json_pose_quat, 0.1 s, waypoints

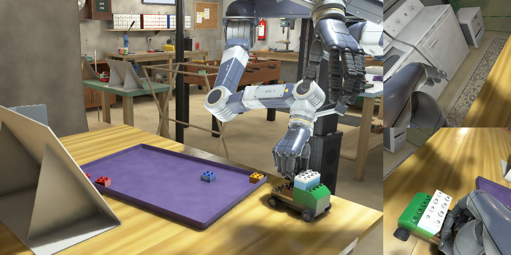R 288 276 1036, -5 20 -98, 99 14 -2, 0, tips 18 38 107, 19 51 108, 6 44 74, -10 40 66, -21 39 59. L 406 402 1299, 15 -7 -99, -39 -92 1, 96, tips 15 12 123, 21 -106 124, 4 -106 125, -13 -107 122, -28 -104 102. Base. Camera 1008 854 1426, -54 -80 -27, -83 56 1
{"right": {"position": [0.288, 0.276, 1.036], "rotation": [0.086, -0.651, -0.752, -0.059], "gripper": 0.000, "thumb": [0.018, 0.038, 0.107], "index": [0.019, 0.051, 0.108], "middle": [0.006, 0.044, 0.074], "ring": [-0.010, 0.040, 0.066], "little": [-0.021, 0.039, 0.059]}, "left": {"position": [0.406, 0.402, 1.299], "rotation": [0.019, 0.977, -0.198, 0.079], "gripper": 0.096, "thumb": [0.015, 0.012, 0.123], "index": [0.021, -0.106, 0.124], "middle": [0.004, -0.106, 0.125], "ring": [-0.013, -0.107, 0.122], "little": [-0.028, -0.104, 0.102]}, "base": [0.000, 0.000, 0.000]}

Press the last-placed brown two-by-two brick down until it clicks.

{"right": {"position": [0.288, 0.275, 1.029], "rotation": [0.087, -0.651, -0.752, -0.061], "thumb": [0.018, 0.041, 0.106], "middle": [0.006, 0.044, 0.073], "little": [-0.022, 0.039, 0.059]}, "left": {"position": [0.406, 0.401, 1.299], "rotation": [0.019, 0.977, -0.199, 0.079]}}
